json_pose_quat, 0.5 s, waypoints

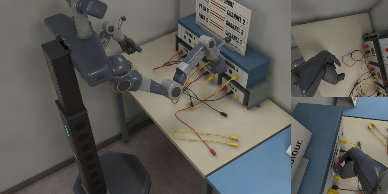R 704 -206 1030, 53 43 -73, -8 -84 -54, 1, tips 20 36 124, 16 59 125, 7 45 62, -10 43 56, -22 42 51. L 419 211 1029, 52 -73 -44, -18 -60 78, 13, tips 15 -27 124, 15 -67 125, 7 -44 74, -10 -40 66, -21 -39 60. Base. Camera -382 -1312 2266, 34 64 -69, 85 -52 -6
{"right": {"position": [0.704, -0.206, 1.030], "rotation": [0.262, -0.924, 0.115, -0.255], "gripper": 0.001, "thumb": [0.020, 0.036, 0.124], "index": [0.016, 0.059, 0.125], "middle": [0.007, 0.045, 0.062], "ring": [-0.010, 0.043, 0.056], "little": [-0.022, 0.042, 0.051]}, "left": {"position": [0.419, 0.211, 1.029], "rotation": [0.448, 0.846, 0.043, 0.286], "gripper": 0.013, "thumb": [0.015, -0.027, 0.124], "index": [0.015, -0.067, 0.125], "middle": [0.007, -0.044, 0.074], "ring": [-0.010, -0.040, 0.066], "little": [-0.021, -0.039, 0.060]}, "base": [0.000, 0.000, 0.000]}

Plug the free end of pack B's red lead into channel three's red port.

{"right": {"position": [0.701, -0.206, 1.032], "rotation": [0.262, -0.924, 0.116, -0.254], "gripper": 0.006, "thumb": [0.020, 0.032, 0.124], "index": [0.016, 0.062, 0.126], "middle": [0.007, 0.045, 0.063], "ring": [-0.011, 0.042, 0.056], "little": [-0.021, 0.041, 0.051]}, "left": {"position": [0.418, 0.211, 1.030], "gripper": 0.014}}
